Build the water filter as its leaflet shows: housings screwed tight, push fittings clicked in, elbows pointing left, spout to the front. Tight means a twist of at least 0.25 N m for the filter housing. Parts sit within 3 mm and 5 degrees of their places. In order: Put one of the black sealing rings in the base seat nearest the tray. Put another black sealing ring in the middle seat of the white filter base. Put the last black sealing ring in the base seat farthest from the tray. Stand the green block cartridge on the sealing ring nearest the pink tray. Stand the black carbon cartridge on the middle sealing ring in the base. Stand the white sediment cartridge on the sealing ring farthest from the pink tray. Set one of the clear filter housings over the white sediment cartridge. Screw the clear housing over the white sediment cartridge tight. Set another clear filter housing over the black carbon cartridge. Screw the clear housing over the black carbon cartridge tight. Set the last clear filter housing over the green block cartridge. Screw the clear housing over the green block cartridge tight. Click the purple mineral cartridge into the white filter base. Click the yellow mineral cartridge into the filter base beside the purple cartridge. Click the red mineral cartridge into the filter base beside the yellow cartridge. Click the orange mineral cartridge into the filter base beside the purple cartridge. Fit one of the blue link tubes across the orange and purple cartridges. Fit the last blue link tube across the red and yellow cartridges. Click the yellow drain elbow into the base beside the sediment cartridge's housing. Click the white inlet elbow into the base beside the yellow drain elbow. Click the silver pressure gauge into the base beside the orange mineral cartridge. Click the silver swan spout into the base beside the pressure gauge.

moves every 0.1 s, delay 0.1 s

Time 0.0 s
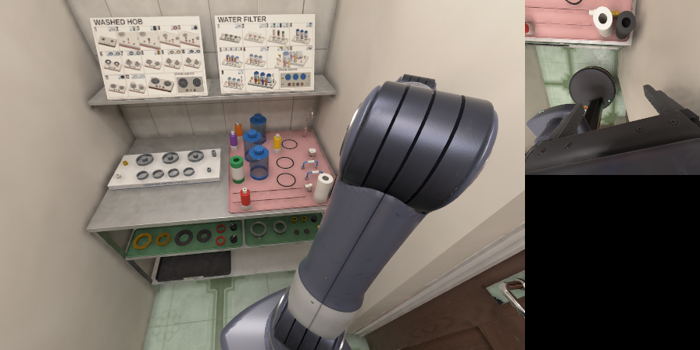C545 R579606354500600501591499542110e533529285

hold
R495502503501501501500
R488505509503503502500
R479510517507505503500
R473515525510507503500
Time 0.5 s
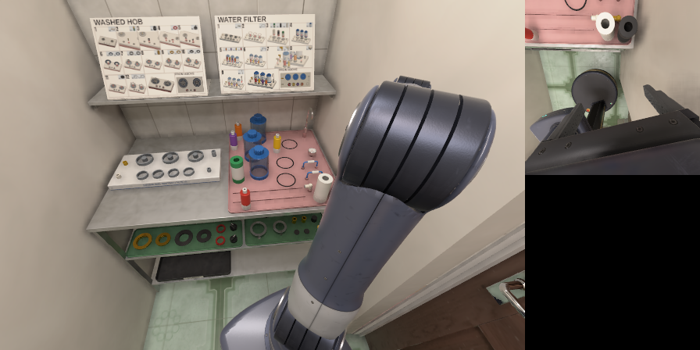C545 R574608358498600506592500538110e533529285

R469518531512509504500
R468519534513509505500
R470519534514509504500
R471518532513509504500
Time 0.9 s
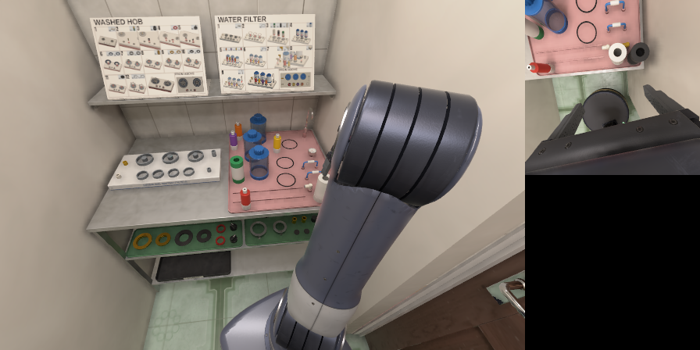C545 R562615370494597522596500527110e531529286

R474516529512508503500
R478513524511507502500
R484509518508505502500
R490506512506504501500
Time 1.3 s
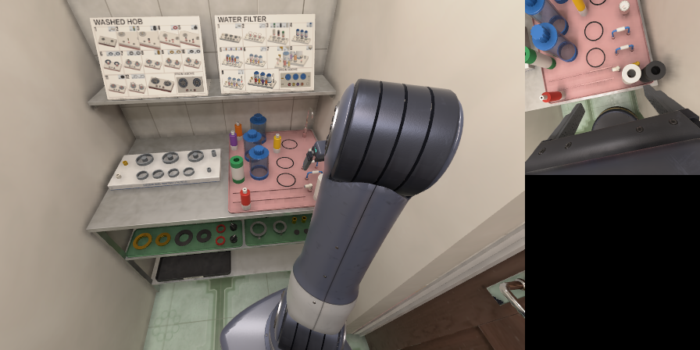C545 R551622383494592540599500515110e530530289

R494504507
hold
hold
hold
hold
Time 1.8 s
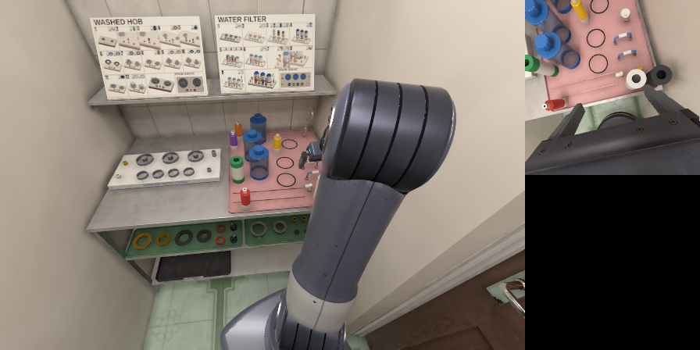C545 R550623385495590542599500513110e530530290

B501500500
B509501500
B523502500
R499501502500500500500 B538503500
B549503500
